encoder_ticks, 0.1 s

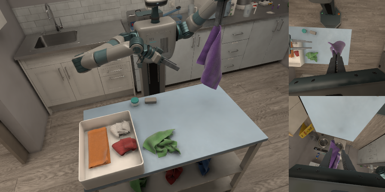R joints 99 48 -75 117 -64 55 -22, 534 -38 1184, 10 79 -61, -99 2 -14, 37. L joints 144 25 -106 71 134 -113 -122, 538 184 1393, 0 -1 -100, -18 98 -1, 3. Torso joints 666. Base. Camera 1362 -401 1761, -74 15 -66, 26 96 -7
3178,2592,1197,3380,1317,2671,1795,37,3685,2335,839,2854,3573,763,664,3,666,0,0,2048

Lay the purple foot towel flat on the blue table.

3169,2573,1202,3393,1281,2633,1784,37,3697,2330,816,2853,3584,772,720,6,665,0,0,2048
